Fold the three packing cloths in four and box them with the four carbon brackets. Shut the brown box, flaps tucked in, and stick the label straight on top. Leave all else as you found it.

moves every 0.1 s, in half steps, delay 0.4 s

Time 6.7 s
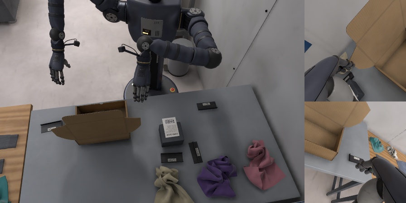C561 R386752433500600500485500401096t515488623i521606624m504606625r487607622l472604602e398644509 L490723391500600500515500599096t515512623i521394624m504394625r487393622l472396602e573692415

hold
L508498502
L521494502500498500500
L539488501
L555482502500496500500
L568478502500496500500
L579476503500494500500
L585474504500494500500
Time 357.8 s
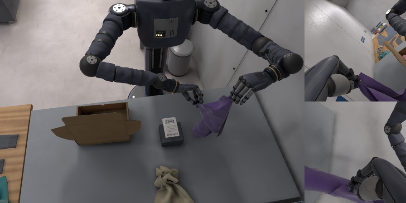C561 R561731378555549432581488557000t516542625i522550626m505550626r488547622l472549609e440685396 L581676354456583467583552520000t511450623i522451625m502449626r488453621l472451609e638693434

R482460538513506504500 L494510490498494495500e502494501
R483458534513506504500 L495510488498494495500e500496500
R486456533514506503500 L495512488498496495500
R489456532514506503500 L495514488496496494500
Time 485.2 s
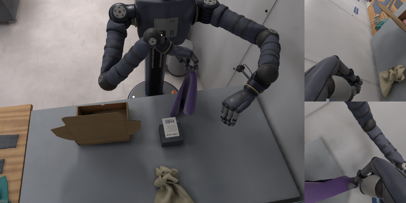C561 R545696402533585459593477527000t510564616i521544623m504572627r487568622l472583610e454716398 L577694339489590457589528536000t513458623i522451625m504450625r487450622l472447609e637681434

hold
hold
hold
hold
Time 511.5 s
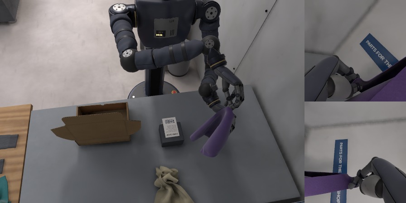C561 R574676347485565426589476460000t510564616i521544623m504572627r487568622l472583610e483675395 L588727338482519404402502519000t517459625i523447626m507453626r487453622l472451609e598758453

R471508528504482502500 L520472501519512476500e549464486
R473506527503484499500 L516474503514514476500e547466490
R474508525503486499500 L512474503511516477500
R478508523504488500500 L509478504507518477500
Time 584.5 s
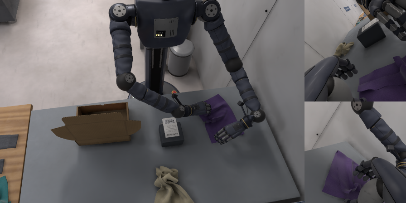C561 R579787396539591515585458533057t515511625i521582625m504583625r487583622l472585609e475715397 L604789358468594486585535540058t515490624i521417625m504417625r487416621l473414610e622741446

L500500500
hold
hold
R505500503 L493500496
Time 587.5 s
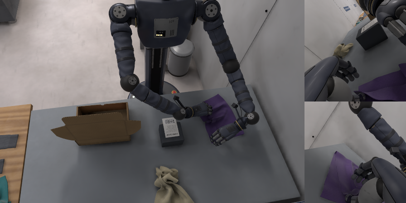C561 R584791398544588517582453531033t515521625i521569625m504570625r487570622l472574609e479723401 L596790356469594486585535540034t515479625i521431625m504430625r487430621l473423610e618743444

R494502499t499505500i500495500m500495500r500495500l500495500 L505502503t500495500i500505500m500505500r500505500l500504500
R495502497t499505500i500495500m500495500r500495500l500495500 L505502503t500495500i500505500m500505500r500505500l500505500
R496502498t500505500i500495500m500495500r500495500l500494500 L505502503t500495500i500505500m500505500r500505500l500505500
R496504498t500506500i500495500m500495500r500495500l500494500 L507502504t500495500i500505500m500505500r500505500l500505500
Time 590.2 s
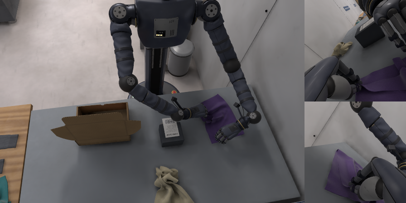C561 R582792397544588517582453531000t513544624i521550625m501550626r487547622l473549610e477724401 L600792357469594486585534540000t514459625i521451625m504450626r487453622l473451609e620742445

R514448531 L515448496503500490500
R515446528499500502500 L516444499500500491500
R516444526498500504500 L517444502499500493500e524478505
R519444525 L517446502498500495500
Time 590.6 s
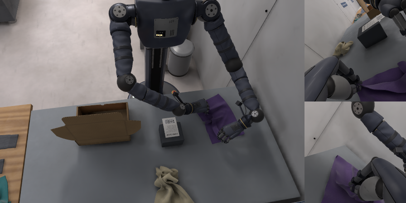C561 R583786401542589516583455532000t513544624i521550625m501550626r487547622l473549610e475718398 L601786356474596488587529540000t514458624i521451625m504450626r487453622l473451609e622740445

R520446523 L519446503498500495500
R518446522501500503500 L519446503498500495500
R516444521 L517444502498500495500
R514442520499500502500 L513442502498500495500
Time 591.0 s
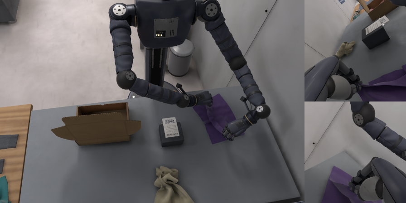C561 R586774407540590515584457533000t513544624i521550625m501550626r487547622l473549610e477707395 L605773356481598489589522541000t514458624i521451625m504450626r487453622l473451609e626736445

R508442515 L509440500495500496500
R504440511497500501500 L504440500495500497500
R499438506497500501500 L498438499494500499500
R495438502496500500500 L494438499493500501500
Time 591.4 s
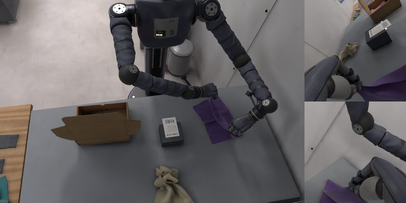C561 R590762412539591515585458533000t513544624i521550625m501550626r487547622l473549610e481695394 L610762356485598487589519541000t514458624i521451625m504450626r487453622l473451609e630732445

R491438500496500500500 L492440498491500500500
R491438500496500500500i498480490 L492440498491500500500
R491438500497500501500 L490440497494502499500
R489438499497500501500 L492440498493502501500
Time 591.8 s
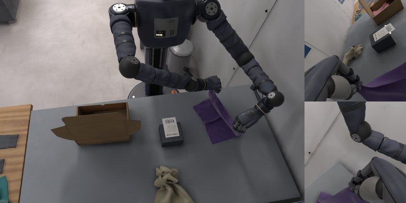C561 R591749415538592514585460534000t513544624i521550625m501550626r487547622l473549610e482682394 L611749356487598484590518540000t514458624i521451625m504450626r487453622l473451609e633728445

R490438497496500500500 L490438497491500500500
R489440499496500500500 L490440497491500500500
R487440500497500501500 L487440496493500501500
R483440498496500503500 L483442494493500501500
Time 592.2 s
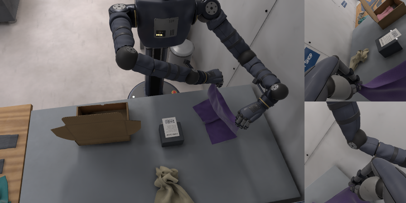C561 R590736415538592511585461535000t513545624i521550626m501551626r487547622l473549610e480669395 L609736355487597478590520539000t514458624i521451625m504450626r487453622l473451609e634725444

R478442494496500503500 L477444493493502501500
R475444492496500503500 L473446491494502499500
R470446492496500503500e467462517 L471448490494500499500
R469446491496500503500 L471448490493500501500
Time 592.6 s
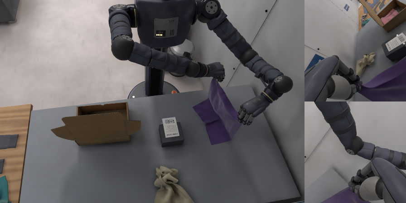C561 R587723414537592508585462536000t513545624i521550626m501551626r487547622l473549610e476658398 L607723354487595473590523537000t514458624i521451625m504450626r487453622l473451609e635721441

R469446491496500503500 L469448490
R470446492496500503500 L469450490495502502500
R467450490497500505500 L465454490493502501500
R461456488497500505500 L461458488493500501500
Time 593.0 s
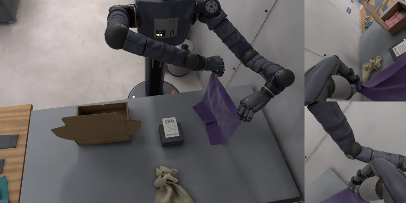C561 R582711413536593505586465537000t513545624i521550626m501551626r487547622l473549610e471648402 L602712352487594468590525535000t514458624i521451625m504450626r487453622l473451609e633717437

R453466486496500503500 L452468485
R446478483497500501500 L446478483
R443488481497500501500 L441488480498500499500
R441496480496500503500 L441494480
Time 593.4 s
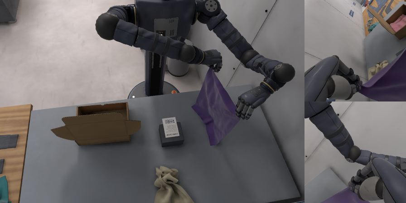C561 R575700411533594503587468537000t513545624i521550626m501551626r487547622l473549610e464640407 L595701350486592464590527533000t514458624i522451625m504450626r487453622l473451609e630713432

R443496481 L443496481
R443496484496500503500 L444498482
R448498483 L448498483
R455498487 L453498486
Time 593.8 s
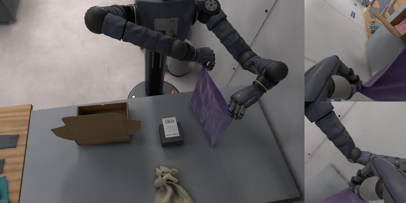C561 R566695408532595501587470538000t513545624i521550626m501551626r487547622l473549610e454637410 L586696347485592463590528533000t514458624i522451625m504450626r487453622l473451609e625710427

R466498488499500502500 L465496490
R477498493 L477500493
R490500497 L490500497
hold
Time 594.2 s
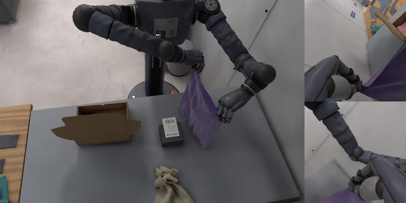C561 R552694403531595499588472538000t513545624i522550626m501551626r487547622l473549610e443638412 L572696342486592462590527533000t514458624i522451625m504450626r487453622l473451609e619709422

hold
hold
R498500499498500499500
hold
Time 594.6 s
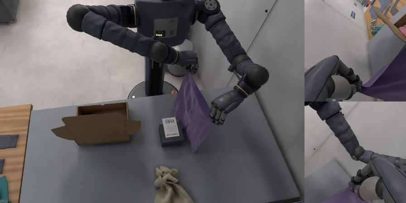C561 R547694401531595498588472538000t513545624i522550626m501551626r487547622l473549610e438639413 L567695341486592462590528533000t514458624i522451625m504450626r487453622l473451609e616708420

R499498502
hold
hold
hold
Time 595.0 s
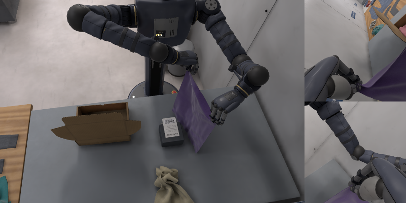C561 R547694401530595498588473539000t513545624i522550626m501551626r487547622l473549610e438639413 L567695341486591462590528533000t514458624i522451625m504450626r487453622l473451609e616708420

R500500500
hold
hold
hold
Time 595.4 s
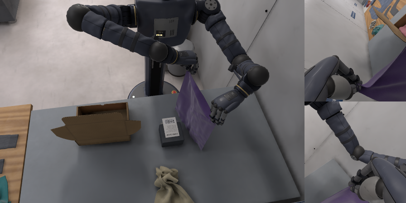C561 R547694402531595497588473539000t513545624i522550626m501551626r487547622l473549610e438638414 L567695341486591462590528533000t514458624i522451625m504450626r487453622l473451609e616709420

hold
hold
hold
hold
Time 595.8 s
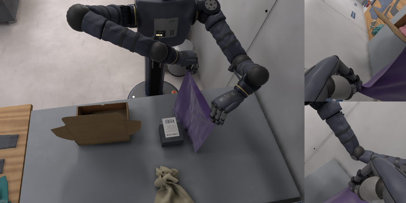C561 R547694401531595498588473539000t513545624i522550626m501551626r487547622l473549610e438638414 L567695341486591462590528533000t514458624i522451625m504450626r487453622l473451609e616709420

hold
hold
hold
hold
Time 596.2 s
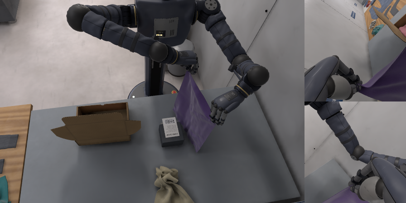C561 R547694401531595498588473539000t513545624i522550626m501551626r487547622l473549610e438638414 L567695341486591462590528533000t514458624i522451625m504450626r487453622l473451609e616709420

hold
hold
hold
hold
